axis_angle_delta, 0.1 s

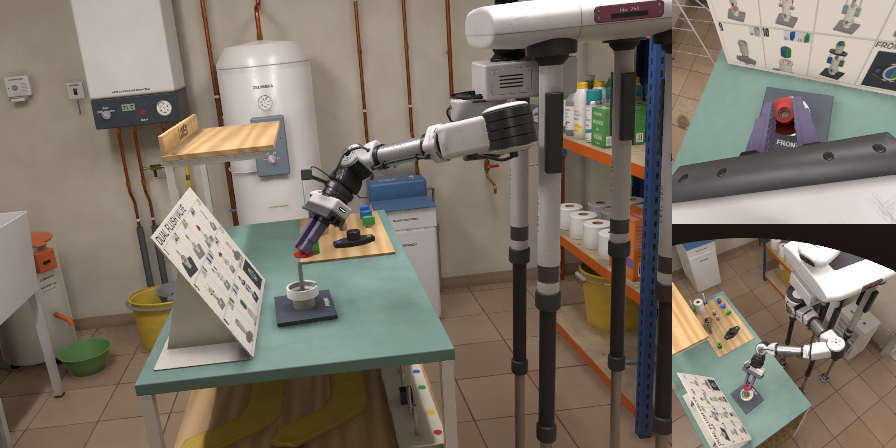R 667 239 150, 60 38 -71, 53 -85 0, 21. Base. Camera 483 1548 572, 8 -96 -28, -99 -5 -10

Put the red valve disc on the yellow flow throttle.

position: 1.0 0.8 -1.0; rotation: 0.00 0.00 -1.00 1.0; gripper: 1.6
base: 0.0 0.0 0.0
